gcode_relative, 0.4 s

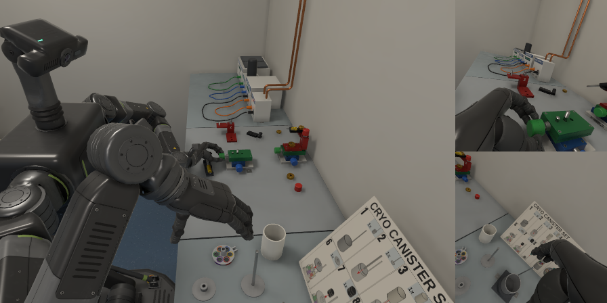R 381 -307 358, 0 0 -100, 98 20 0, 96, tips 15 -12 123, 21 106 124, 4 106 125, -13 107 122, -28 104 102. L 435 345 47, 84 15 -52, 2 -97 -26, 21, tips 15 -28 124, 24 -64 125, 6 -65 125, -10 -43 56, -22 -42 51. Base. Camera 382 -626 746, 7 82 -57, 100 -8 2

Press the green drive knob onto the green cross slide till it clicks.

T2 G91 G1 X5.9 Y0.6 Z0.7 A0.0 B0.5 C0.0 S5.6
T2 M100 (thumb) 1.0 -12.2 -5.5
T2 M100 (index) -0.9 5.4 -2.6
T2 M100 (middle) 0.1 6.0 -2.9
T2 M100 (little) -0.4 0.0 1.1
